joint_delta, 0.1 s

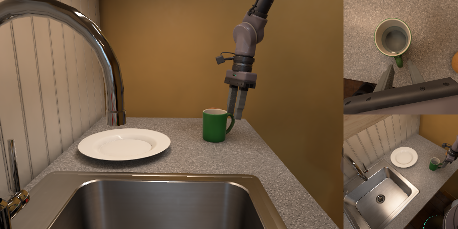R joints -9 47 108 11 26 -82, 482 100 81, 5 13 -99, 93 -38 0, 37. Torso joints 308. Camera -25 857 306, 71 -66 -25, -68 -73 0

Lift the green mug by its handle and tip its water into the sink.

R497534492537467483500
